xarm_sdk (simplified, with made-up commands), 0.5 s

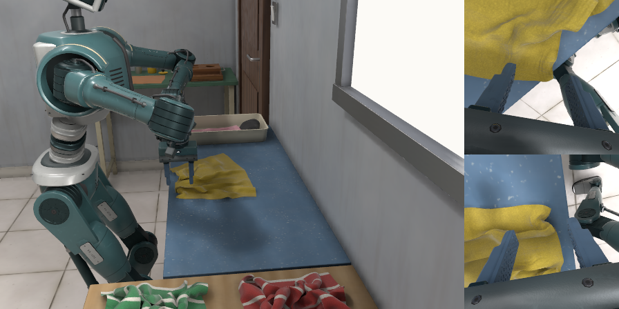R 292 -112 858, -1 8 -100, -100 0 1, 58. L 276 82 855, 0 0 -100, -85 -53 0, 59. Base. Camera 324 -1369 1428, 9 93 -37, 99 -11 -2
right.set_servo_cartesian([291.5, -112.3, 857.6, 179.6, 4.4, -90.2])
right.set_gripper_position(446)
left.set_servo_cartesian([276.4, 82.5, 855.2, -179.9, -0.2, -57.7])
left.set_gripper_position(454)
base.move(0.0, 0.0, 0.0)

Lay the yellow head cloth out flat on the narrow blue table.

right.set_servo_cartesian([292.1, -118.1, 809.4, 179.4, 3.2, -90.2])
right.set_gripper_position(272)
left.set_servo_cartesian([280.9, 79.6, 806.4, -180.0, -0.3, -58.0])
left.set_gripper_position(257)
